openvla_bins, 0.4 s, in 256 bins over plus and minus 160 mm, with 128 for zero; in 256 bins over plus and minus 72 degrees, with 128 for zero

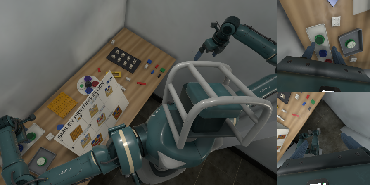R 350 -189 912, -15 43 89, 92 -27 29, 110. L -568 218 882, -14 43 89, 48 82 -32, 56. Base. Camera 1061, 15 -43 -89

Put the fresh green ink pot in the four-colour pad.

128 128 128 128 128 128 255 123 122 135 127 130 134 129 128 128 128
